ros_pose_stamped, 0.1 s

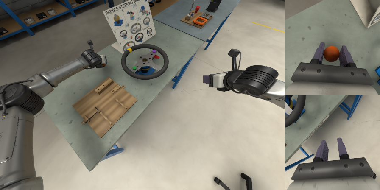R 509 -330 184, 63 13 -77, 21 -98 0, 29. L 750 291 69, 68 8 -73, 12 -99 0, 44. Base. Head 0 63. Camera 223 0 566, 45 0 -89, 0 -100 0
right_pose: {position: {x: 0.5086, y: -0.3300, z: 0.1844}, orientation: {x: -0.934, y: -0.102, z: -0.340, w: 0.035}}
right_gripper: {position: 0.0292}
left_pose: {position: {x: 0.7502, y: 0.2910, z: 0.0693}, orientation: {x: -0.929, y: -0.056, z: -0.366, w: 0.020}}
left_gripper: {position: 0.0442}
base: {forward: 0.0000, left: 0.0000, turn_left: 0.000}
head: {pan: -0.001, tilt: 1.099}

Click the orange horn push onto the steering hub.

right_pose: {position: {x: 0.5086, y: -0.3305, z: 0.1844}, orientation: {x: -0.934, y: -0.102, z: -0.340, w: 0.035}}
left_pose: {position: {x: 0.7479, y: 0.2549, z: 0.0974}, orientation: {x: -0.929, y: -0.046, z: -0.366, w: 0.016}}
left_gripper: {position: 0.0342}
base: {forward: -0.0001, left: 0.0001, turn_left: 0.000}
